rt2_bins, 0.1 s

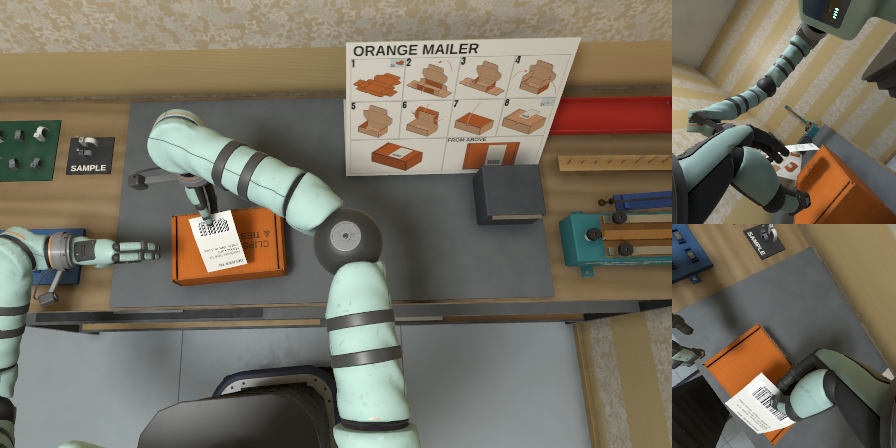R 492 8 984, -71 -6 -70, 70 5 -71, 0, tips 12 33 103, 17 42 105, 4 43 104. L 441 133 952, 7 -64 -76, 4 77 -64, 48, tips 12 -9 104, 18 -69 105, 3 -70 105. Base. Camera 222 -198 1808, 28 -2 -96, -9 -100 0

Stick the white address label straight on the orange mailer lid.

0 128 129 127 127 128 127 255 128 128 128 128 128 128 128 128 128 128 128 128 128 128 128 104 128 128 128 128 128 128 128 128 128 128 128 128
